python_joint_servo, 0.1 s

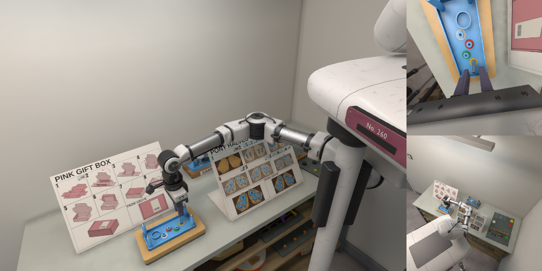R joints -36 94 -95 84 -86 85 1, 360 569 90, 0 0 -100, 87 49 0, 22. Torso joints 662. Base. Camera -270 436 730, 89 2 -46, -3 -100 -9
arm.servo_j([-0.634, 1.635, -1.664, 1.464, -1.494, 1.489, 0.013])
arm.gripper.move(0.022)
torso.move(0.662)
base.move(0.000, 0.000, 0.000)

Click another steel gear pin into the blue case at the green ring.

arm.servo_j([-0.585, 1.685, -1.621, 1.434, -1.447, 1.542, -0.064])
